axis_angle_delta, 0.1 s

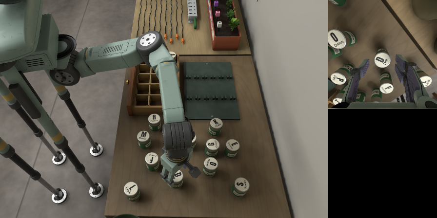R 558 -462 102, 0 0 -100, -83 -56 0, 67. Base. Camera 481 -780 930, 8 57 -82, 98 -19 -3

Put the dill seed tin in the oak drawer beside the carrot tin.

position: 0.0 0.1 -0.1; rotation: -0.89 -0.25 -0.39 0.1
base: 0.0 0.0 0.0
